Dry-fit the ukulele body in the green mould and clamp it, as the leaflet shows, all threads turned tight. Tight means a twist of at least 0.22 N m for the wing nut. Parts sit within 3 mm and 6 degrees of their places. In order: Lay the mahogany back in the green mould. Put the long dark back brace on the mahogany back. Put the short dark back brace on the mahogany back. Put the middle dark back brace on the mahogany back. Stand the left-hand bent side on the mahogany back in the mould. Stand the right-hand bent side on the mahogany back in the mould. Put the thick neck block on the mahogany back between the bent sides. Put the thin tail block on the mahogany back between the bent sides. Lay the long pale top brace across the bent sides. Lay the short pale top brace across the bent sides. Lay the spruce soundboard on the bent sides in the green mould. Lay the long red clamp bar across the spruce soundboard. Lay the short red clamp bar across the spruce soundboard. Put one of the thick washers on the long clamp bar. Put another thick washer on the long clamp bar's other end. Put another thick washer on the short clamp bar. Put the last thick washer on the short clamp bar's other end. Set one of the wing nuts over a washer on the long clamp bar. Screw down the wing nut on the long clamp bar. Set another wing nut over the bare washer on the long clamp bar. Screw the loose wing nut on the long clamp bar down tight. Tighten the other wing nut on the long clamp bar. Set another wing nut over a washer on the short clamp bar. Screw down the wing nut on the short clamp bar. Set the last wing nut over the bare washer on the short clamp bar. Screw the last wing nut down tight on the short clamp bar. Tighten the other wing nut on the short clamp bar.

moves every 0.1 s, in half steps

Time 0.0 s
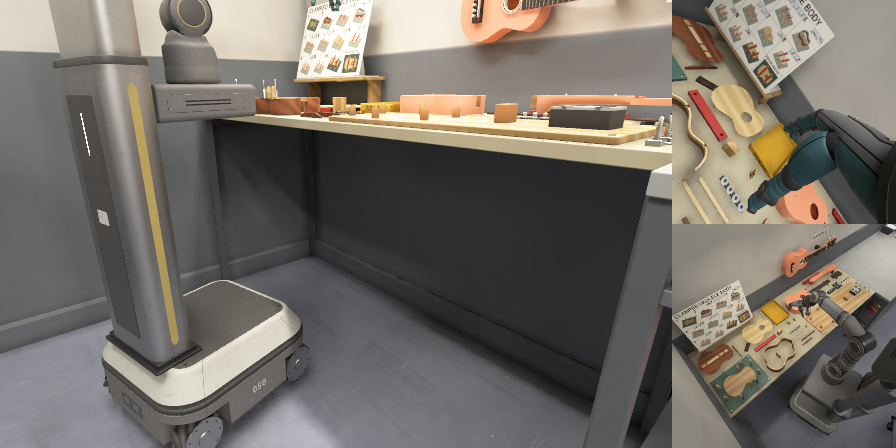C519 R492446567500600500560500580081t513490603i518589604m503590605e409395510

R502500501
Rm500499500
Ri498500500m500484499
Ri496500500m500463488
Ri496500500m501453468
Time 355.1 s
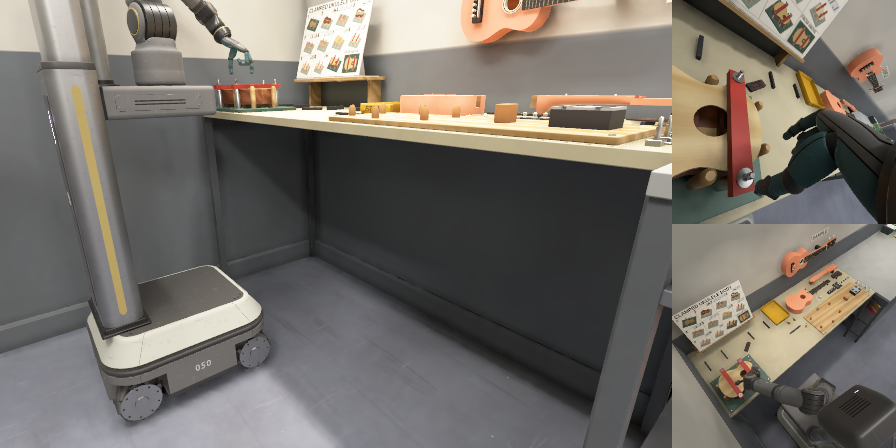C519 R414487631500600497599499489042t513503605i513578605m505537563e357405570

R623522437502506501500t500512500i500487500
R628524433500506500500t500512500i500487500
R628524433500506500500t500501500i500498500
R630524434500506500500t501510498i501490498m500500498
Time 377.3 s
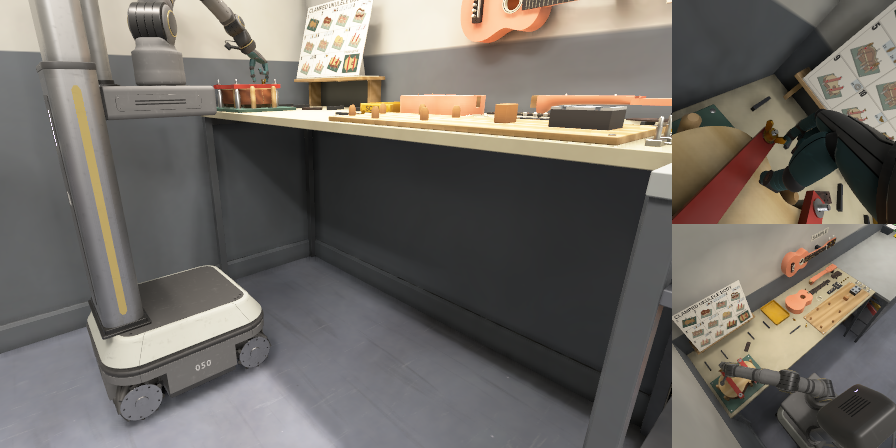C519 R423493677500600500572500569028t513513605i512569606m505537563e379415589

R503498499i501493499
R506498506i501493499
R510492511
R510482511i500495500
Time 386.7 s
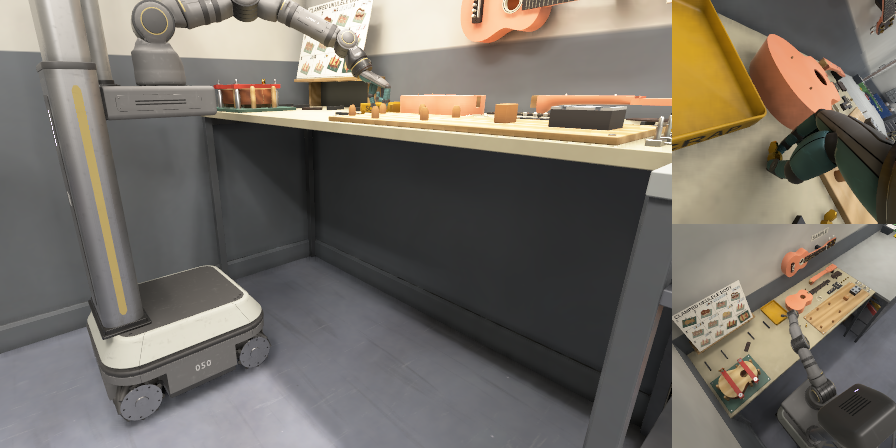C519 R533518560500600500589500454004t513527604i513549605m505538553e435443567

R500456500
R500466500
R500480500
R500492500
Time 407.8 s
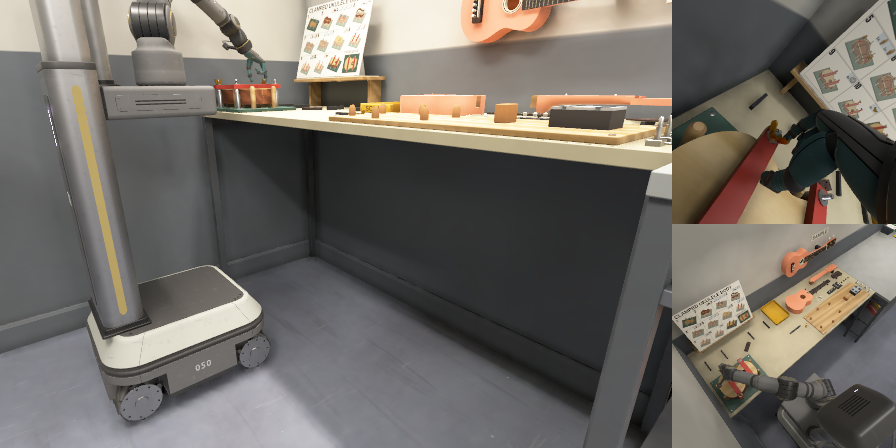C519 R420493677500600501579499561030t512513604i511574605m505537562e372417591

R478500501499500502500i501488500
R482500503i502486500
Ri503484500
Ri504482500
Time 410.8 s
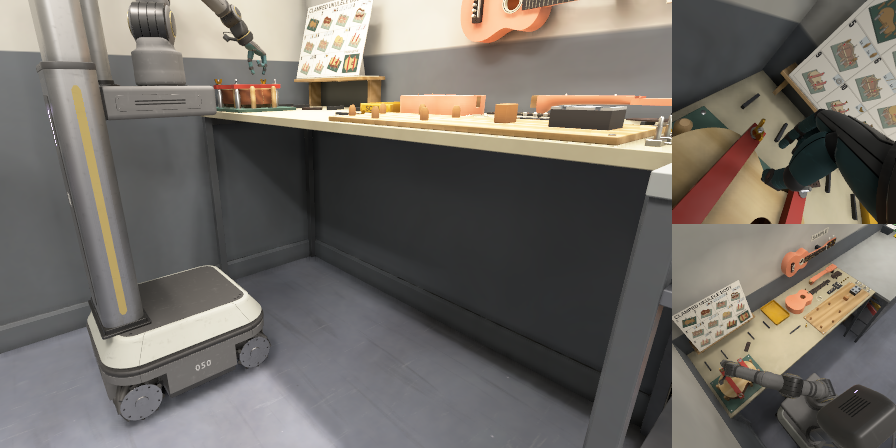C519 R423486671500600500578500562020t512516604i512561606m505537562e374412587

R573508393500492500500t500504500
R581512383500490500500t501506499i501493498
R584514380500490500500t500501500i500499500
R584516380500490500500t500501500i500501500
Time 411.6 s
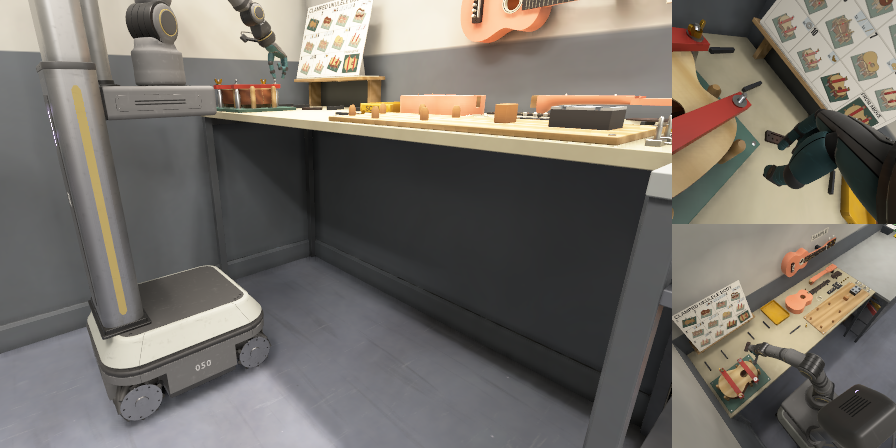C519 R449491634499600501571500571015t513520604i513558605m505537562e389400566

R586520379500490500500
R587520378498490499500
R587520378498490499500
R587518378500490500500
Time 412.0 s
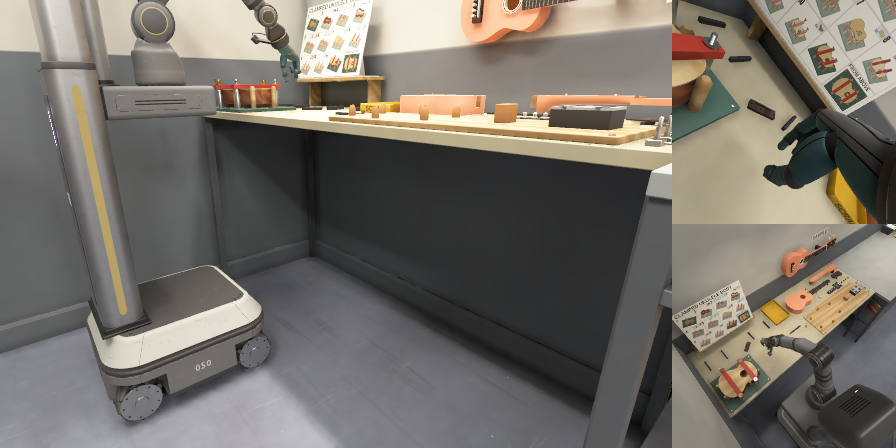C519 R463495614500600500567500575015t513520604i513558605m505537562e398400555

R587520378500490500500e556512436
R589520379500490500500e554518439
R586520379501488498500e552522443
R586520379501488498500e552526443
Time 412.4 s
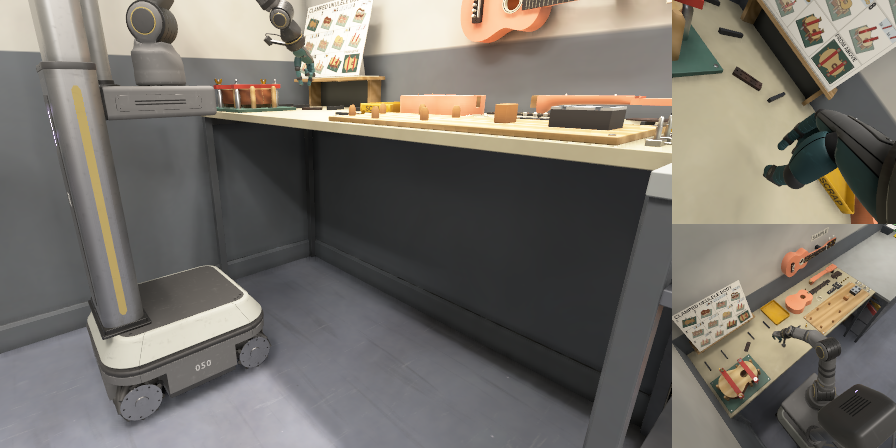C519 R475498597499600500563500578015t513520604i513558605m505537562e407402545

R585520378500490500500e551530444
R586522379500490500500e551536447
R585522378498490499500
R585522378498490499500
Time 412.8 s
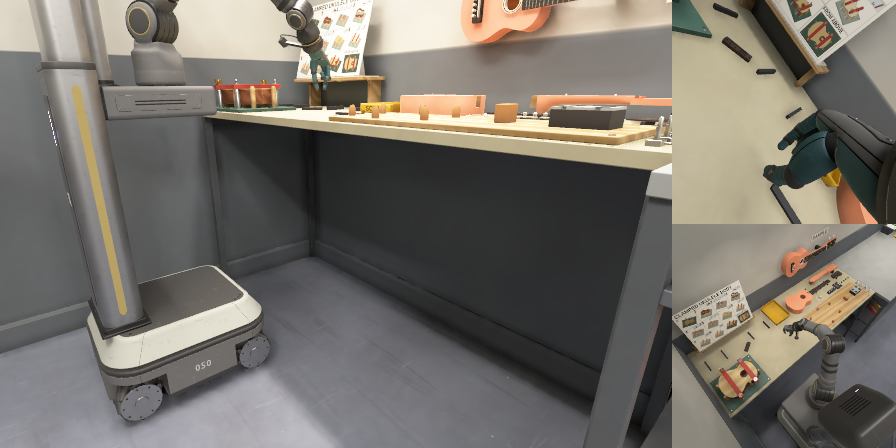C519 R488501578499600500558500581015t513520604i513558605m505537562e416408536

R584522380498490499500
R584522380500490500500
R584524380500490500500
R584524380500490500500
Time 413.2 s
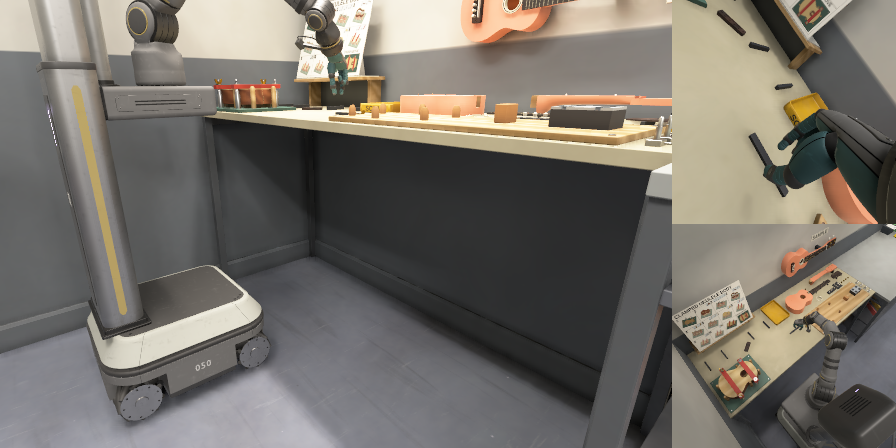C519 R503505556499600500553500585015t513520604i513558605m505537562e424417529

R580522385500490500500
R570518398498492499500
R557514420498494499500
R536510449
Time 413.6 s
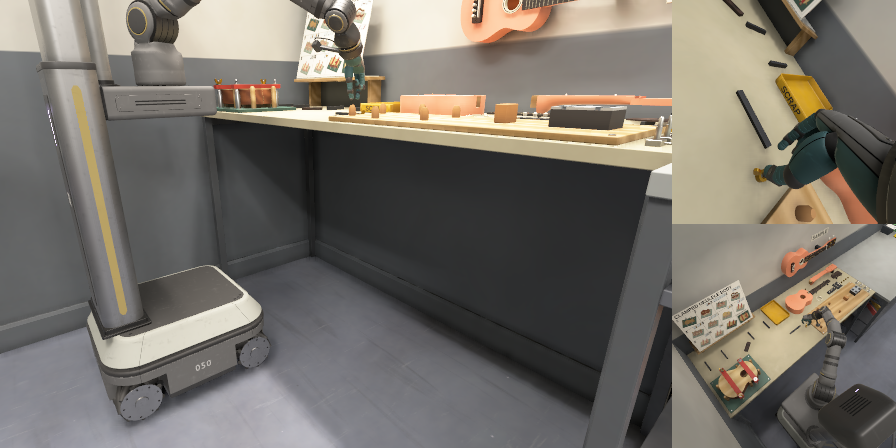C519 R514508540499600500548500587015t513520604i513558605m505537562e432430523

hold
hold
hold
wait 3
R499498502
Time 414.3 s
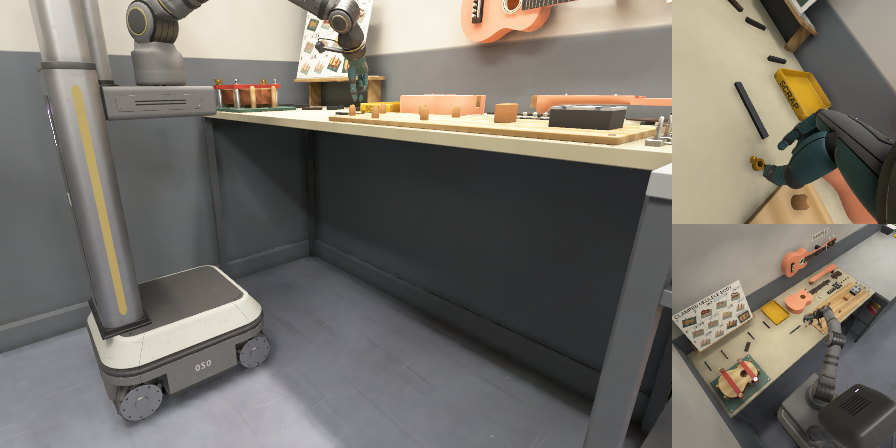C519 R516509538500600500548500588015t513520604i513558605m505537562e434433522

R498498503
hold
hold
hold
R504508500500506500500
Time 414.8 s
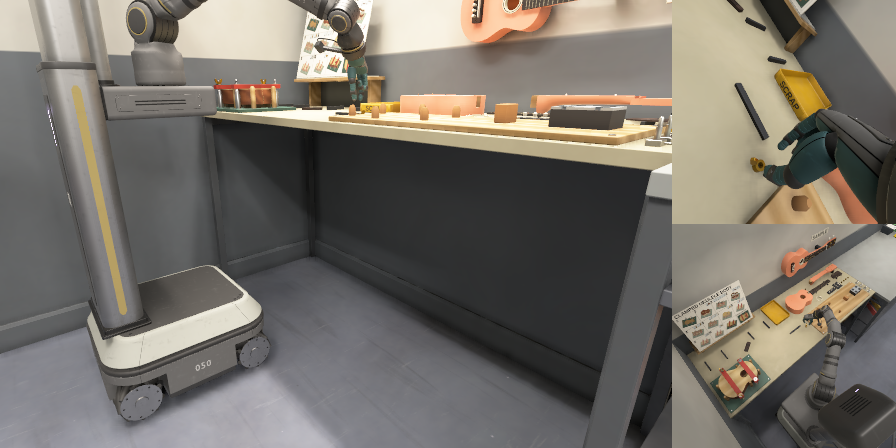C519 R515509538500600500548500588015t513520604i513558605m505537562e434433522

R506520501500512500500
R506540501500512500500
R503554502
R500556500500504500500
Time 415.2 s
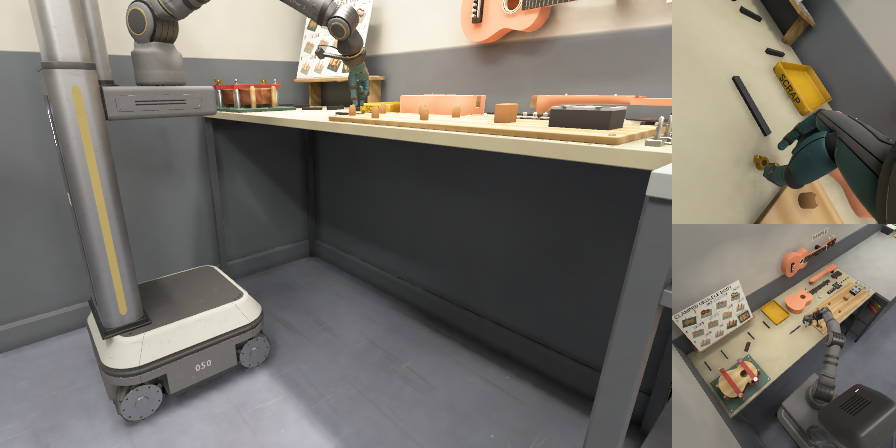C519 R516512538500600500553500585015t513520604i513558605m505537562e434435522

R500544500
R500528500
hold
hold
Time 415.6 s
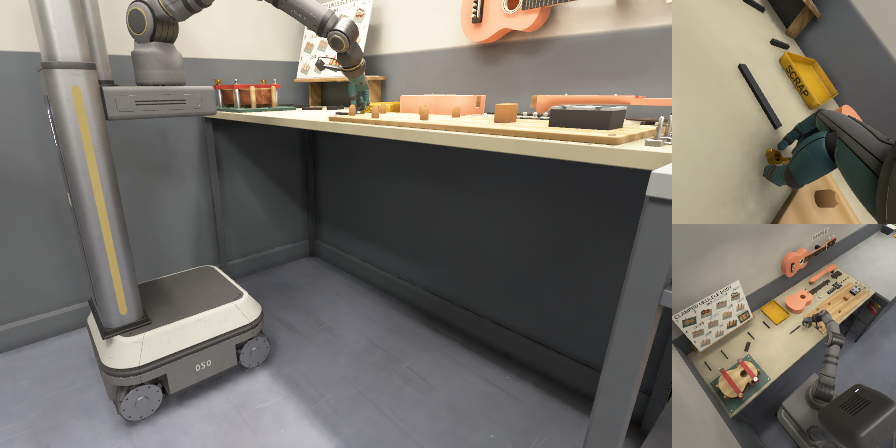C519 R516519538500600500554500584015t513520604i513558605m505537562e435438522

hold
Rt500502500i500498500
Rt500504500i500496500
hold
R498502499t500504500i500495500
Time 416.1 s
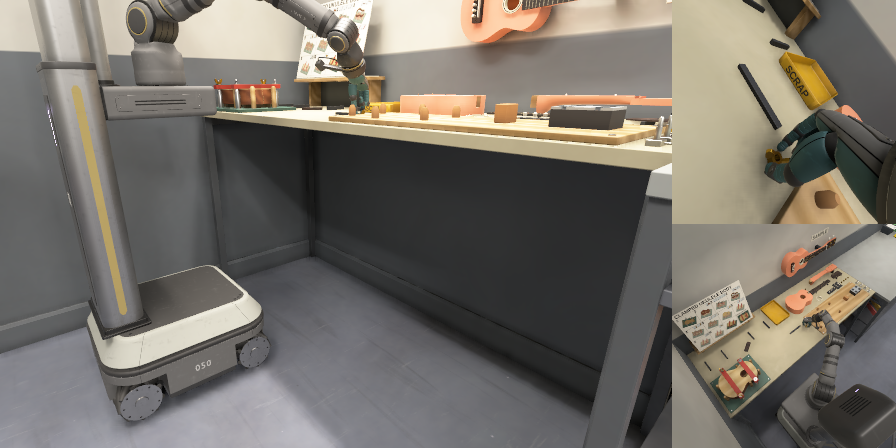C519 R516519538500600500554500584010t513524604i513556605m505537562e435438522

R498502499500500500500t500503500i500495500
Rt500503500i501494500
Rt500503500i501493499
Rt500503500i501493499
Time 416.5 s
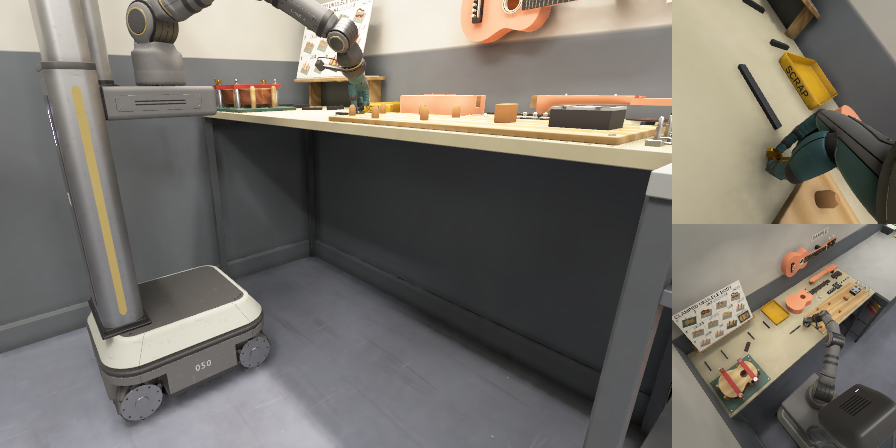C519 R516519538500600500554500584005t513526604i513552606m505537562e435437522

Rt499500500i500498499
Rt500504498i501494498
Rt501510497i502489497m500500497
Rt501513496i502486496
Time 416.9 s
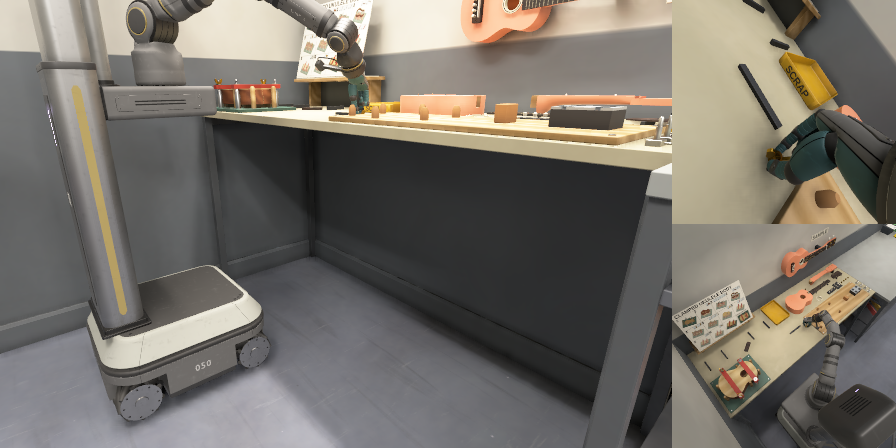C519 R516519538500600500554500584004t513527604i513550605m505537560e435437522

Ri502487495
Rt501513496i502486495m500500497
Rt502513496
Ri502487495m500500497
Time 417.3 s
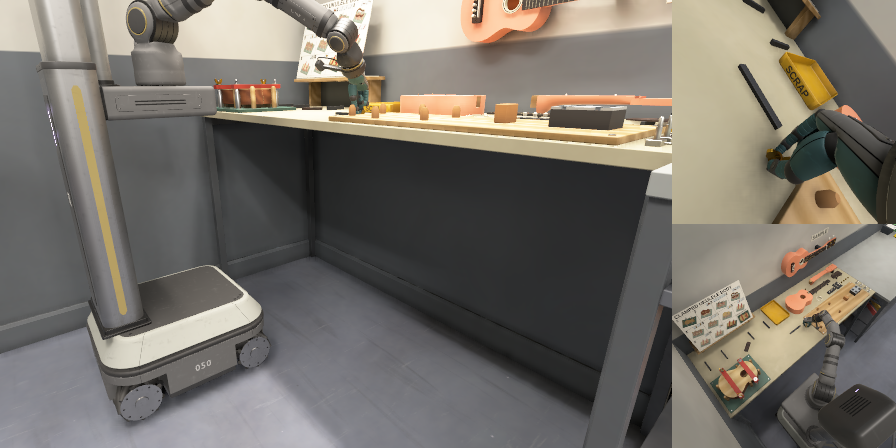C519 R516519538500600500554500584003t513527604i513550605m506537557e435437522

hold
Rm500500498
hold
Rm500500498
hold
hold
Rm500501498
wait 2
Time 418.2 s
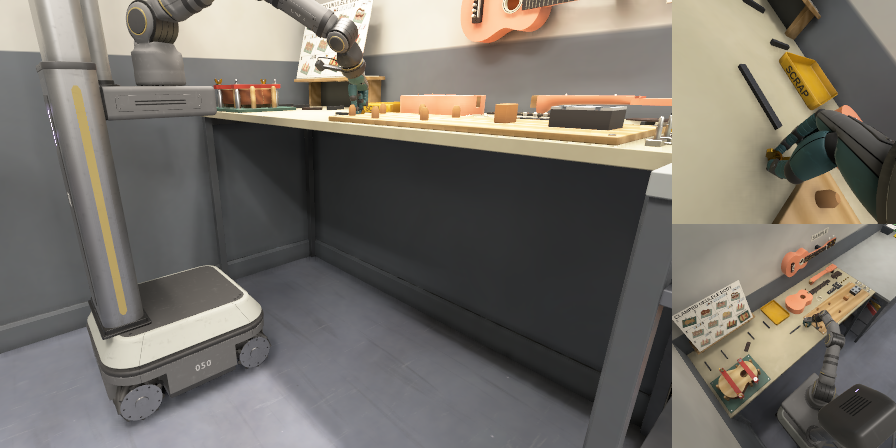C519 R516519538500600500554500584004t513527604i513549605m506538553e435437522

hold
R500500500
R500492500
R500480500
R500466500
R500456500
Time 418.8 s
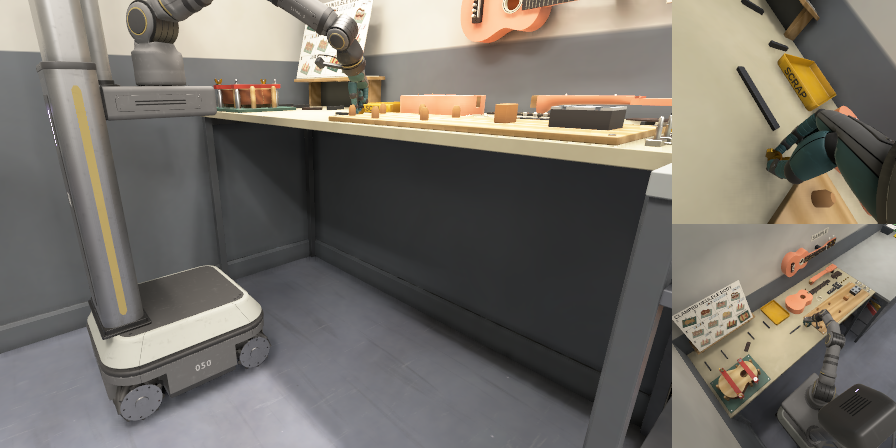C519 R516517538500600500554500584004t513527604i513549605m506538552e435436522

R500464500
hold
hold
hold
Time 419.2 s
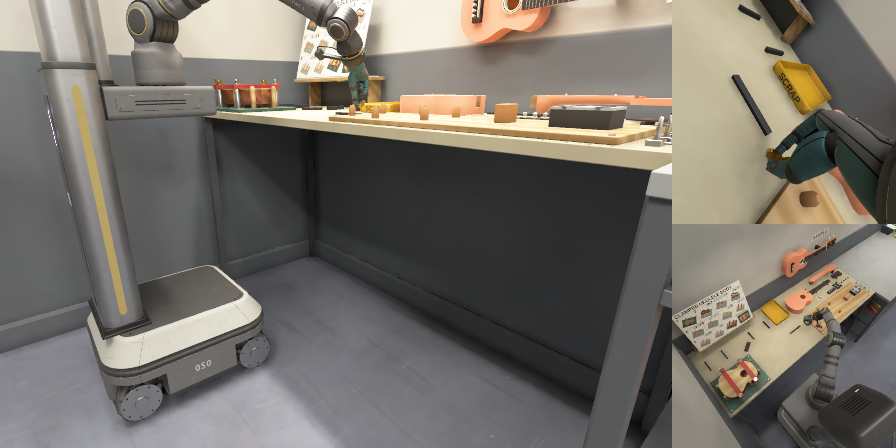C519 R516513538500600500554500584004t513527604i513549605m506538552e434434522

hold
R484488526500502500500
R467476553
R449466583500504500500
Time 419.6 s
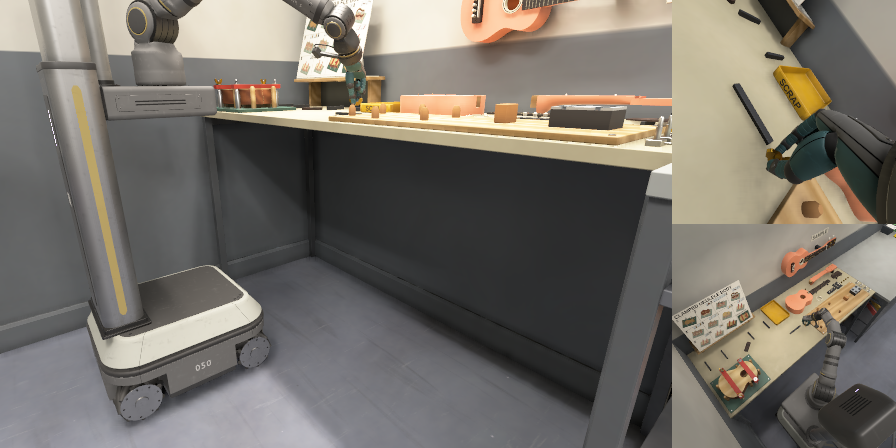C519 R514511541500600500554500584004t513527604i513549605m506538552e433430523

R434462603500504500500
R427464615500504500500
R424466620500504500500
R421470620500504500500
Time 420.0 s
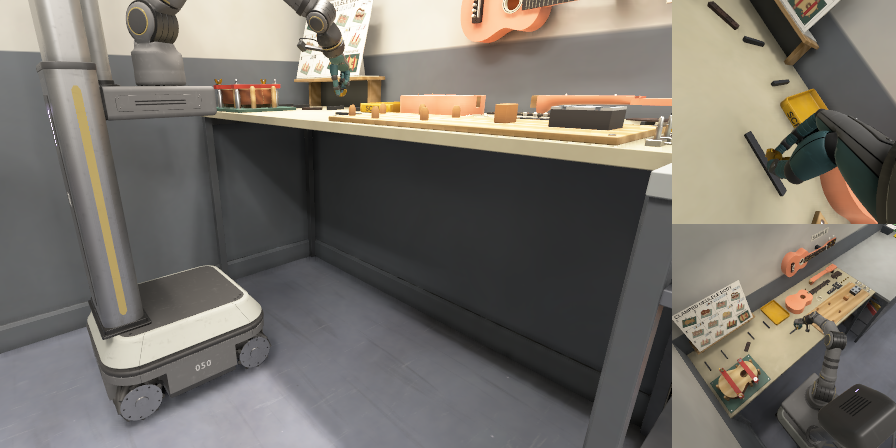C519 R502505561500600500556500583004t513527604i513549605m506538552e425418529

R421472620500504500500
R421474620500504500500
R423476621499504502500
R422476623499504502500
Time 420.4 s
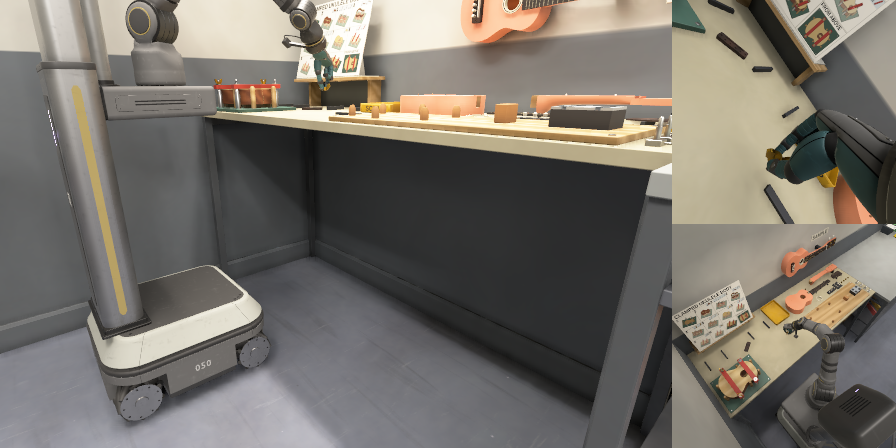C519 R490501581500600500559500581004t513527604i513549605m506538552e417409536

R423476621500504500500
R421474620502506501500
R421474620
R423474621500504500500
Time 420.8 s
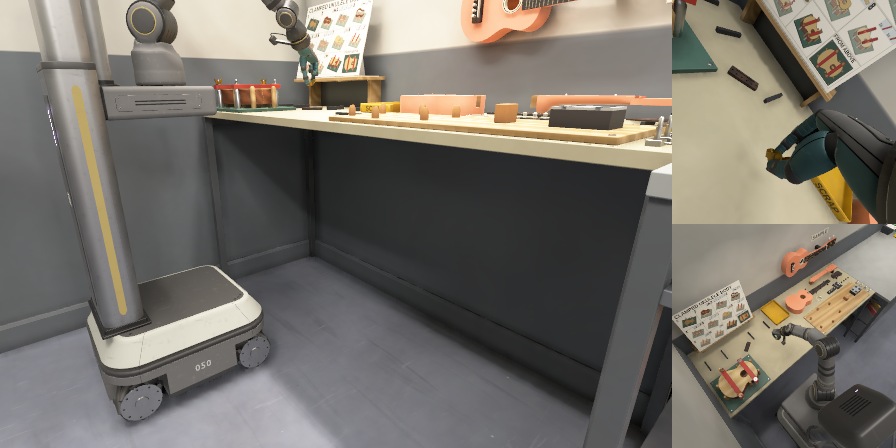C519 R479497598500600500561500580004t513527604i513549605m506538552e410404545

R423476621500504500500
R423476621500504500500
R423476621500506500500
R422474623
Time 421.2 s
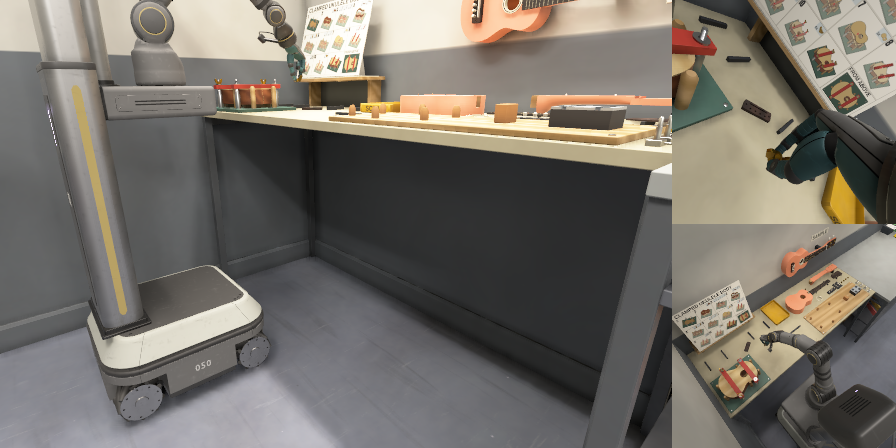C519 R465493620500600499563501578004t513527604i513549605m506538552e403401555

R422474623500506500500
R421476625
R421478625501504498500
R421480625501504498500
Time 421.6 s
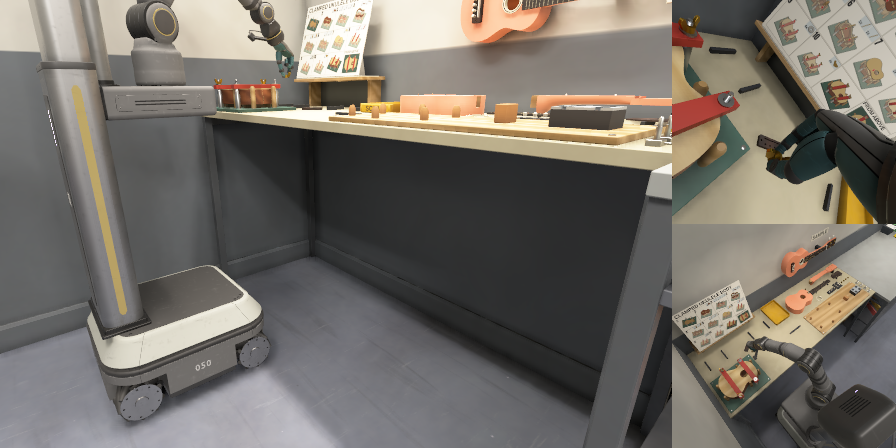C519 R453490640500600499565500576004t513527604i513549605m506538552e395402566

R421484620501504498500
R430490605501504498500
R444496583502504501500
R466498552
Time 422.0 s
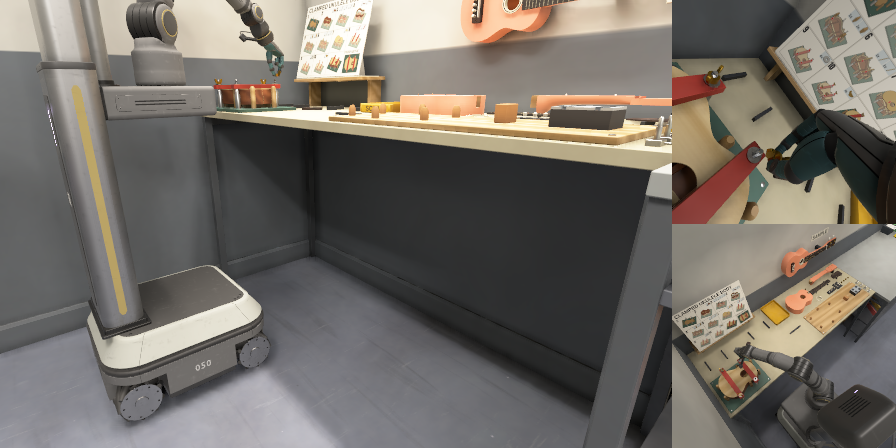C519 R442488657501600499567500575004t513527604i513549605m506538552e388406576

hold
R495498509
hold
hold
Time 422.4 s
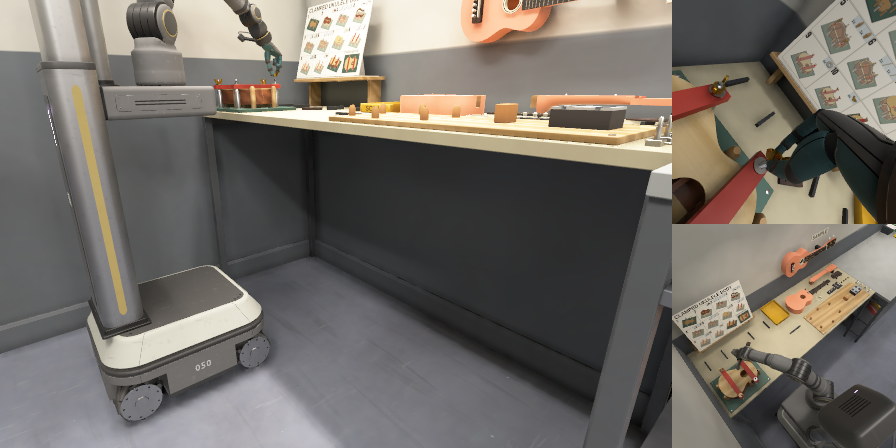C519 R440488659500600500567500574004t513527604i513549605m506538552e387407578

hold
hold
R503500499
R505500496
Rt502514496i502488496
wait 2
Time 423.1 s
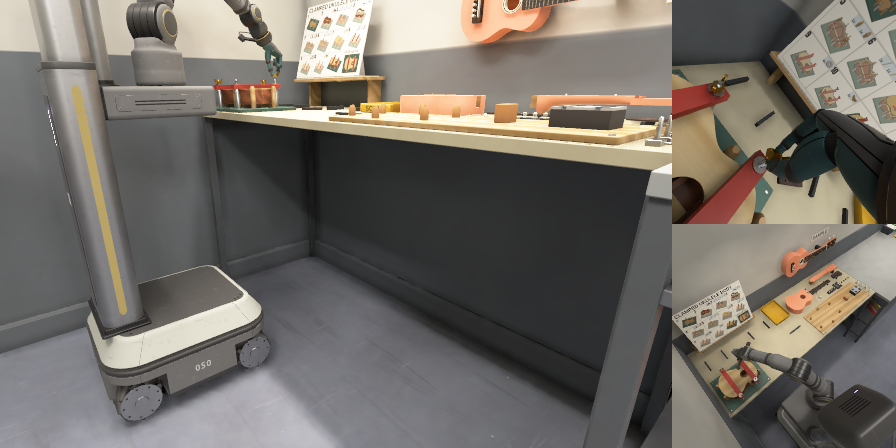C519 R441488659500600500567500574004t513528604i513550606m506538552e387407578

hold
R501508498498498499500
R498516499
R498520499
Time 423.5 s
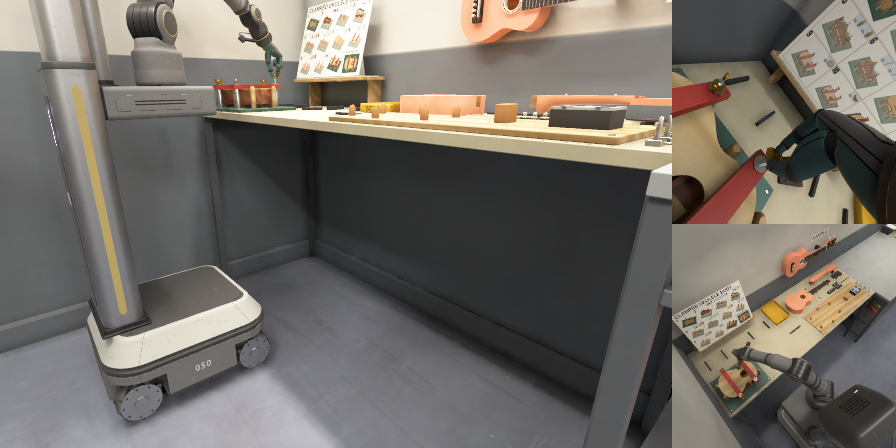C519 R441489659501600499566500575003t513528604i513550606m506538552e387407579

R498518499
hold
hold
hold
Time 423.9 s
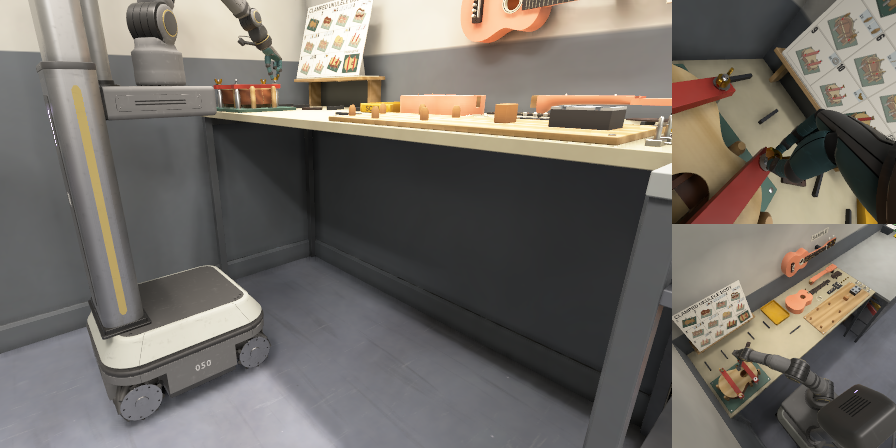C519 R440491659501600499566500575003t513528604i513550606m506538552e387407579

hold
R501508498501500498500
R502514497504500498500
hold
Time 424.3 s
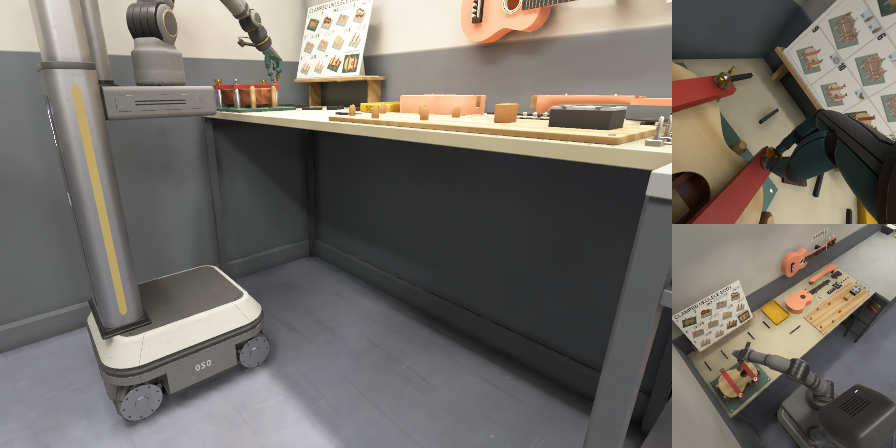C519 R440493658501600499566500575003t513528604i513550606m506538552e387408580

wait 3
Rt501510497i502490497
Rt500503499i500497499
Rt500499500i500501500
Rt500499500i500501500
Rt500498500i500502500
Rt500498500i499502500
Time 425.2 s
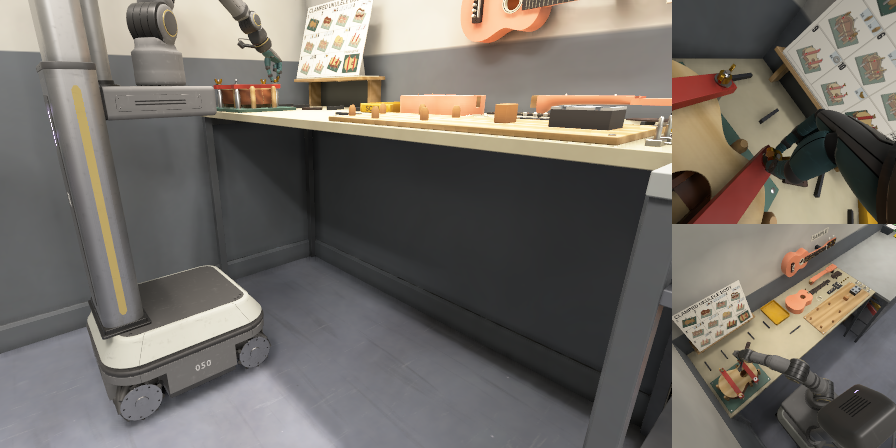C519 R440493658502600501566498575007t513526604i513552606m506538552e387408580

Rt500494500i499506500m500500501
Rt500489500i500510500m500497503
Rt499489500i500511499m500499505
Rm500499506
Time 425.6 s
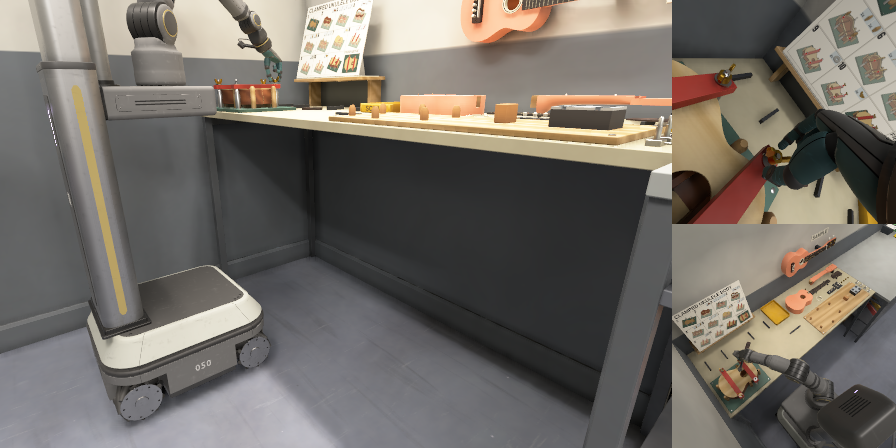C519 R441493658502600500566498575020t513517605i513562606m506536555e387408580

Rt500496500i500504500m500500505
Rm500500505
hold
hold
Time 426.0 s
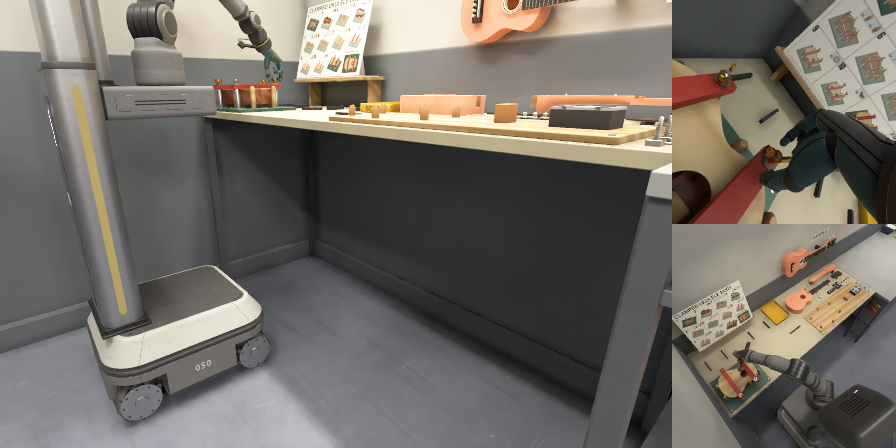C519 R441493658502600500566498575025t513513604i512566606m506536561e387408580

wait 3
R501494494499500502500
R503488488498500503500
R504486482
R501490475
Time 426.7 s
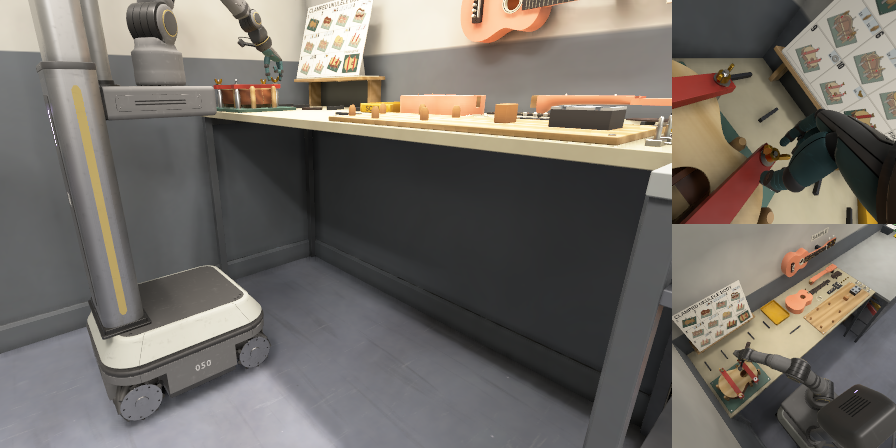C519 R441492657501600500566500575026t513513605i513566606m506536562e388407578

R497496463
R492498453
R480500457
R469500467
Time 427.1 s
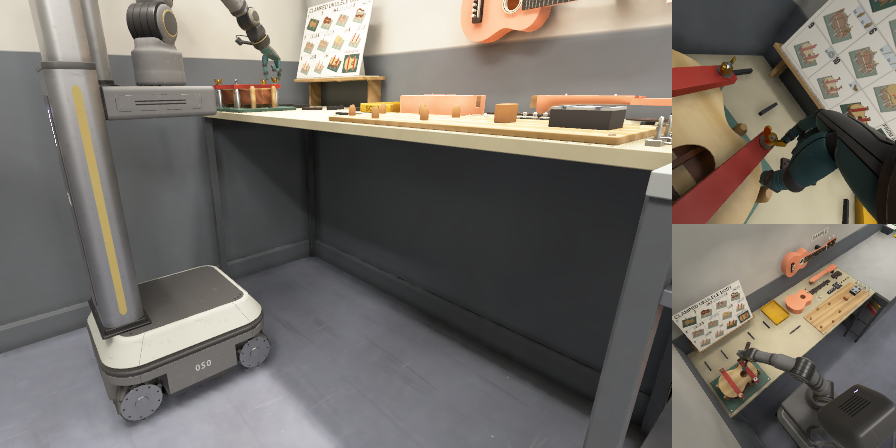C519 R440492652501600500566500575027t513513605i513568606m506536562e386404574

R458500488
R456500506i500495499
R463500526i501494499
R476500539i502494499
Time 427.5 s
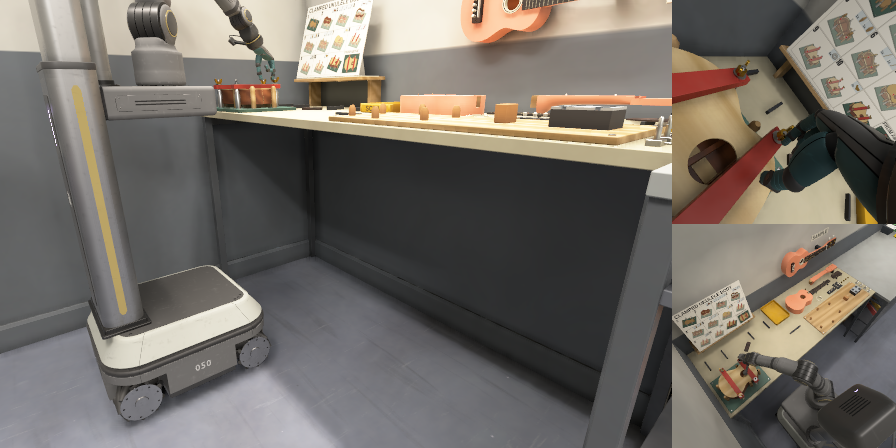C519 R433492650501600500566500575026t513513604i511567605m506536562e383403573

R495500546
R512502545
R530502535i501501501
R542502519i501503501
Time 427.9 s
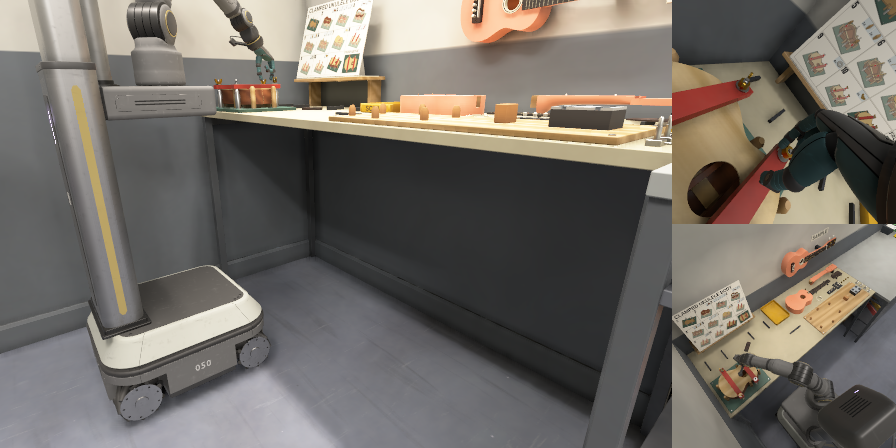C519 R433492656501600499566500575023t513513604i513560604m506536562e383406578

R548500499i500505501
R545500481i499506501
R532498463i499506501
R517498454i499506501
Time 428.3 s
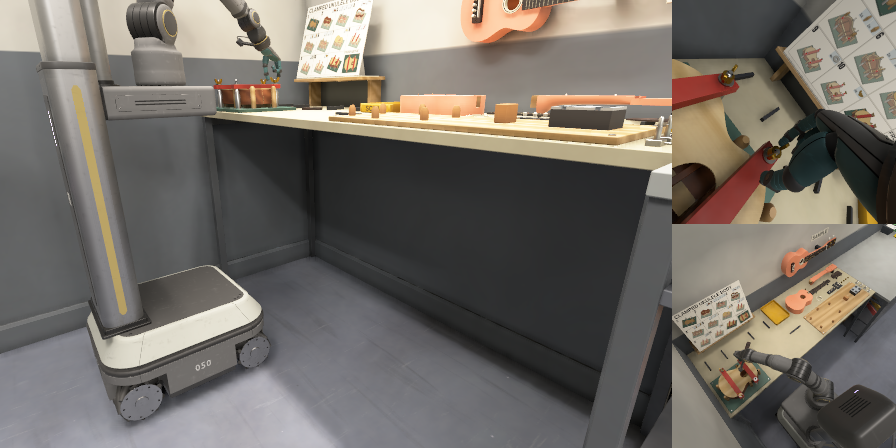C519 R440492656501600500566500575025t513513605i514565606m506536562e387406577

R494500452i499503500
R476500459i498500500
R462500474i498498499
R456500492i499495499
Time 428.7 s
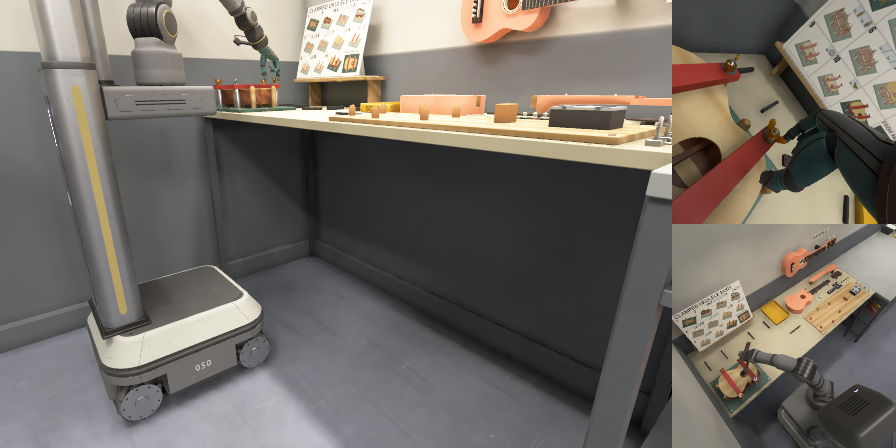C519 R438492649501600500566500575029t513513604i512572606m506536562e385403573

R458500511i500493499
R465500530i501492500
R479500541i502493500
R497500547i502493500
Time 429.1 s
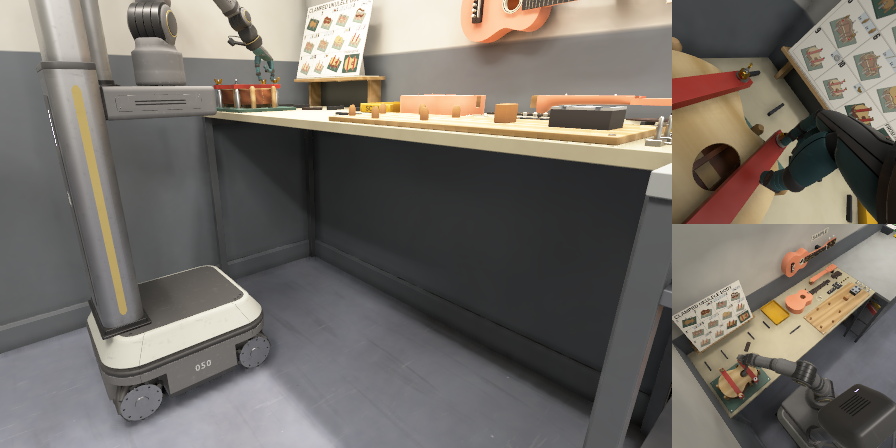C519 R433492652501600500567500574026t513513604i511566605m506536562e382404574

R515500544
R533500534
R545500514i501503501
R548502494i501505501
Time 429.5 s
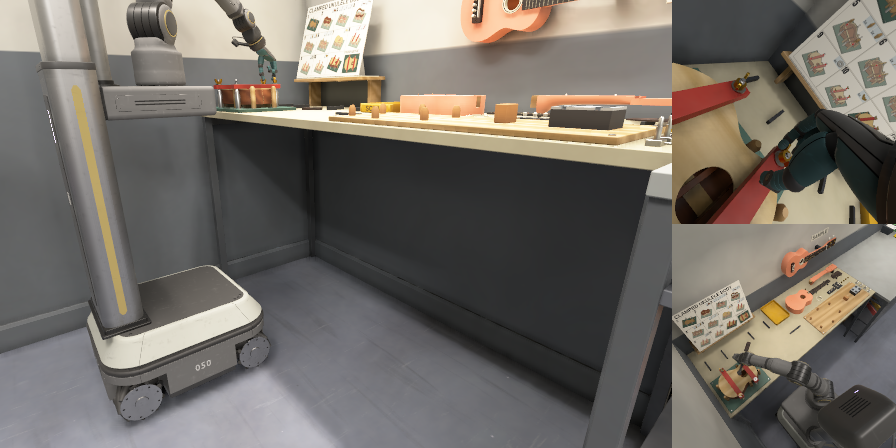C519 R435492658501600499566500575023t513513605i513560605m506536562e385406579

R542500474i500506501
R529500461i500506500
R511500452i499506500
R492500453
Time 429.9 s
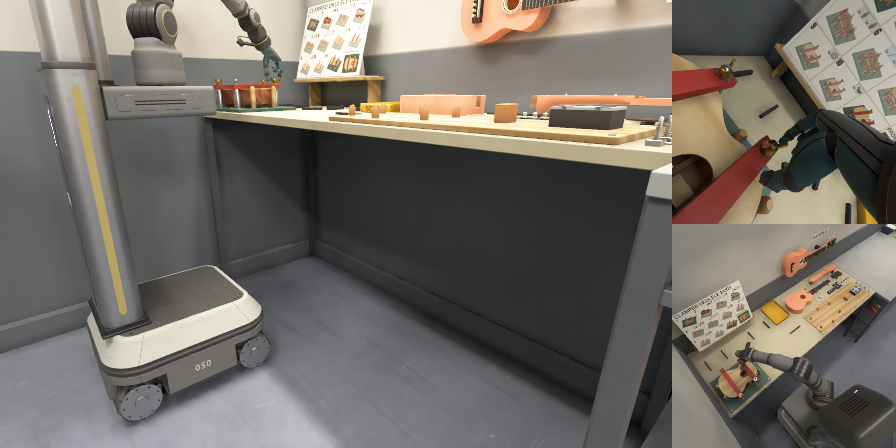C519 R440492655501600500566500575026t513513605i514566606m506536562e388405576

R474500463i498501500
R463500477i498498500
R457500497i499495500
R458500514i500493500
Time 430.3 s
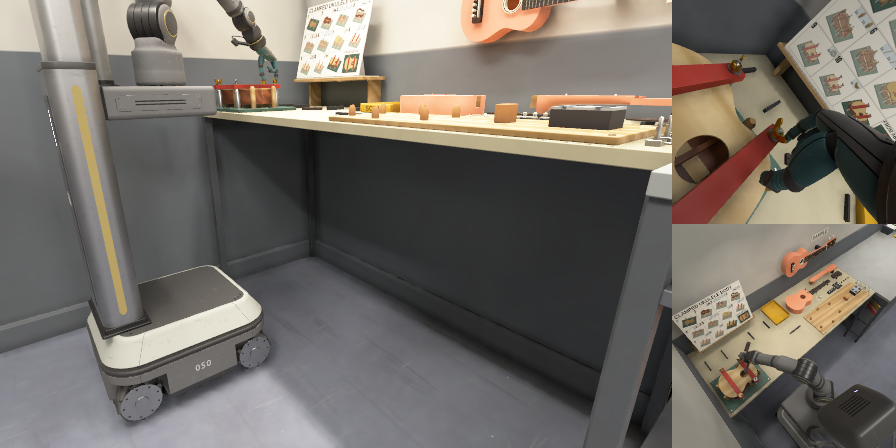C519 R436493649501600500566500575029t513513604i511572605m506536562e384403573

R467500531i501492500
R480500544i502492500
R499500547i502493500
R518502544i502496500
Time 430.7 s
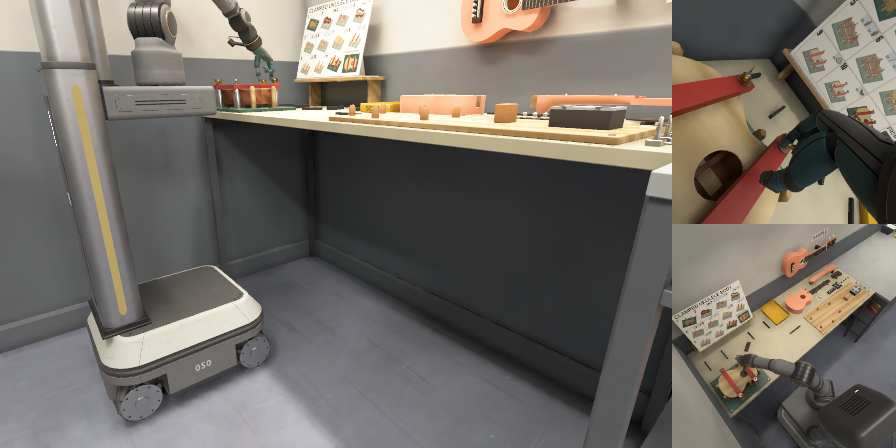C519 R432492654501600499567500575024t513513604i512562605m506536562e382405576

R536502529
R546500512i501503500
R546500491i500505500
R540500473i500506500
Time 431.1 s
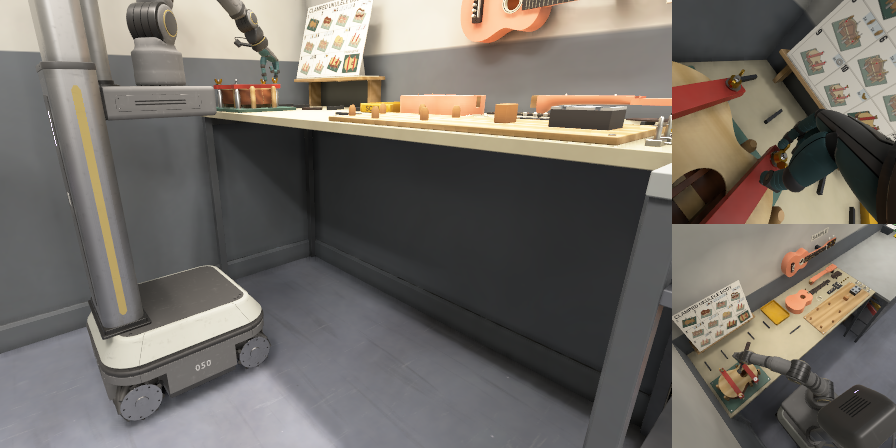C519 R438493658500600499566500575023t513513605i514560605m506536562e386407579

R525500459i499507501
R509500451i499506501
R489498453
R471500463i499500500
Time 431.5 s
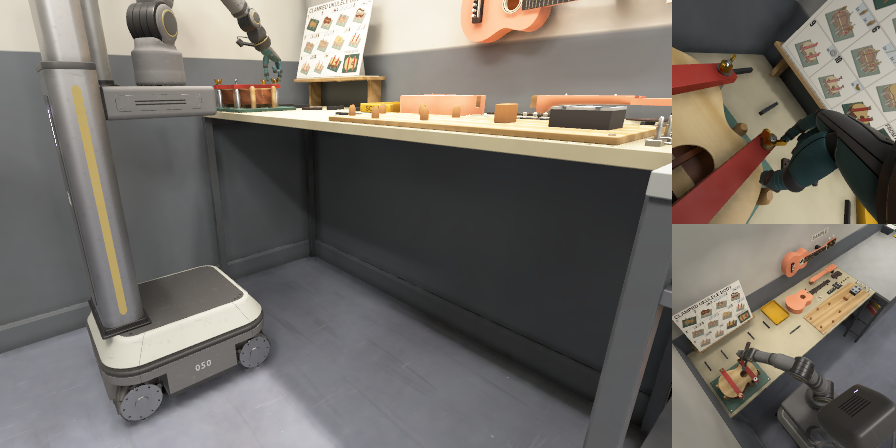C519 R440493652501600500566500575027t513513605i514569606m506536562e387404575

R459500482i499498499
R456500499i499495499
R460500520i500493499
R467500534i501493500
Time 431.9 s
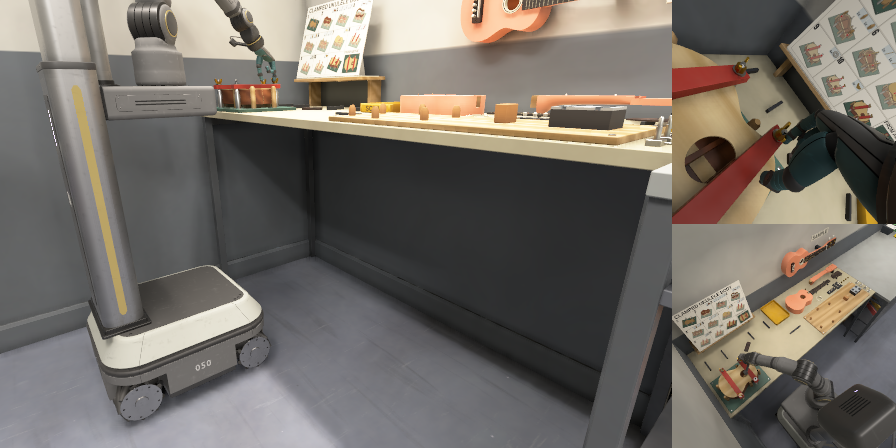C519 R435493649501600500566500575028t513513604i511571605m506536562e383403573

R484500544i502493500
R501500548i502494500e501520533
R521500541i502497500e512520531
R538500526i501501501
